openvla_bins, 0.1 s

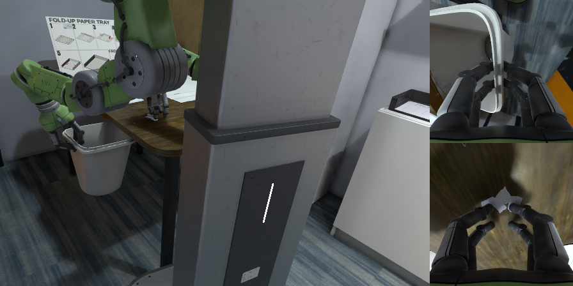R -218 -117 1112, -1 86 50, -46 -45 76, 26, tips 18 -21 147, 18 21 147, -18 20 147, -18 -21 147. L -471 8 961, 14 75 64, -72 52 -46, 0, tips 18 4 145, 18 -9 146, -18 -7 146, -18 5 146. Base. Camera 1182, 12 -89 -44

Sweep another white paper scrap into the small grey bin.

111 131 119 129 127 127 65 128 128 128 128 128 128 128 128 128 128 128 128 128 128 128 128 128 128 0 128 128 128 128 128 128 128 128 128 128 128 128 128 128 128
